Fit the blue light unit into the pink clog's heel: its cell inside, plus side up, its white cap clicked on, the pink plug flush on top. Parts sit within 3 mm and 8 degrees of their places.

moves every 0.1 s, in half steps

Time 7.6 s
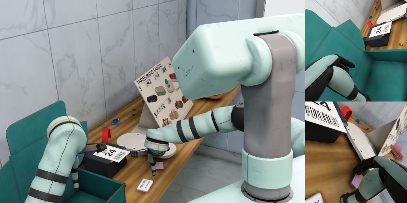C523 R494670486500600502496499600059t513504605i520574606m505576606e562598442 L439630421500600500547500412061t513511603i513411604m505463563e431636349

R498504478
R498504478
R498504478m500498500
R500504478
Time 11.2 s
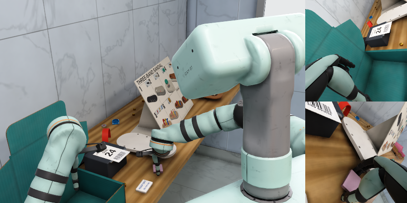C523 R498673488500600500495500600052t513507605i520571606m506571605e564597443 L439630421500600500547500412061t513511603i513411604m505463563e431636349

hold
R502500500
hold
hold
R502498500t500500499i501500500
R504494502m499501500
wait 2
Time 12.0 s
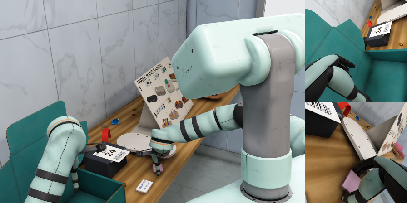C523 R498673489500600500495500600051t513507604i521571606m506570605e564597443 L439631421500600500547500412061t513511603i513411604m505463563e431636349

Rt500500501i499500500
Rm499503501
Rt500505501i499498500m500498501
Rt500505500i500496500m500495500
Rt500504500
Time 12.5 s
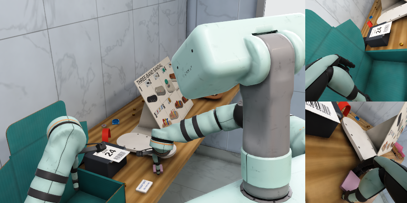C523 R498673489500600500495500600045t513510605i520569606m506567606e564597443 L439630421500600500547500412061t513511603i513411604m505463563e431636349

R502496498t500503500i500496500m500494500
Rt500499500i500495500m500499500
Ri500495500
Ri500495500
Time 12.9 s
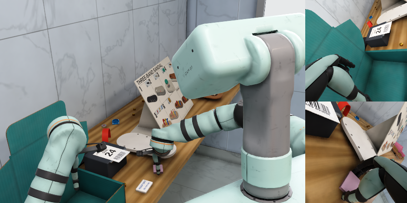C523 R498672489500600500495500600044t513509605i520565606m506566606e564597443 L439630421500600500547500412061t513511603i513411604m505463563e431636349

Rt500505499i500499499m500497499
Rt501510499i500498499m500495499
Rt501513499m500494499
Rt501510499i499496500
